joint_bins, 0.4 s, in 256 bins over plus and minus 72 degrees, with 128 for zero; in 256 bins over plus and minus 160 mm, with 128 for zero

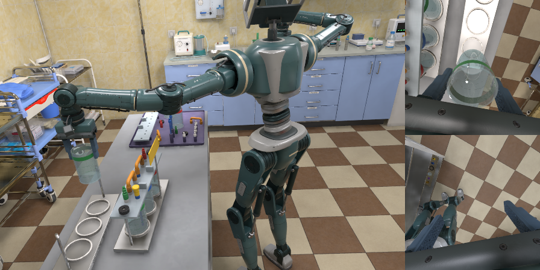R joints 30 108 -8 125 -63 99 -149, 281 -386 340, 0 0 -100, 0 -100 0, 110. L joints 96 103 -80 46 -101 100 -98, 137 797 240, 1 -1 -100, 64 77 0, 72. Torso joints 487. Base. Camera -787 995 731, 71 -53 -46, -62 -78 -5

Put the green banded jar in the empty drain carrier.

128 128 128 128 128 128 128 255 135 128 86 123 152 101 125 158 128 128 128 128
